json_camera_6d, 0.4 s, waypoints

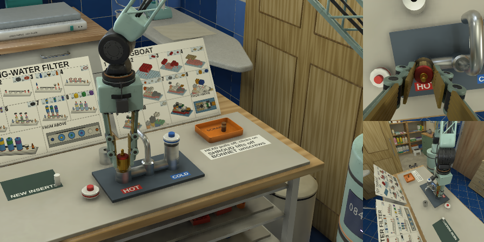R -171 105 1552, -1 90 44, 97 -9 21, 33. Camera 886, 1 -90 -44
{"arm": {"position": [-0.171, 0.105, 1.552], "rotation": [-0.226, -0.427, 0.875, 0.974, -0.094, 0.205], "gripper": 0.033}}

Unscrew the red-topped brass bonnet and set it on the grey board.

{"arm": {"position": [-0.172, 0.102, 1.552], "rotation": [-0.772, -0.284, 0.568, 0.636, -0.340, 0.693], "gripper": 0.000}}
